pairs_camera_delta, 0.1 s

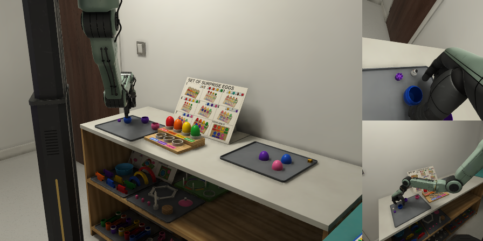R -313 -44 2213, 1 95 31, -4 -31 95, 42, tips 20 14 148, 19 97 150, 8 52 90, -13 48 79. Camera 1468, -1 -95 -31

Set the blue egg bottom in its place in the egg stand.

position x=+0 y=+19 z=+6 rotation rx=+0.1 ry=+0.0 rz=+0.0 grip=-6 thumb thumb_x=+0 thumb_y=+5 thumb_z=+0 index index_x=+0 index_y=-5 index_z=+0 middle middle_x=+0 middle_y=+0 middle_z=+0 ring ring_x=+0 ring_y=+0 ring_z=+0
